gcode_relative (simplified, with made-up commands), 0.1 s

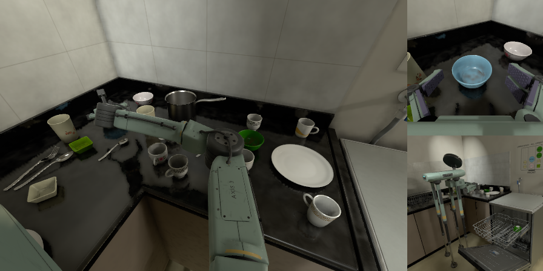R 570 723 956, 44 80 -41, 88 -48 1, 120. Base. Head 32 39. Camera 229 45 1345, 66 41 -63, 52 -85 0

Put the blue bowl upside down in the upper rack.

G91 G1 X-0.8 Y1.3 Z-1.1 A-0.3 B0.2 C-0.2 S119.9
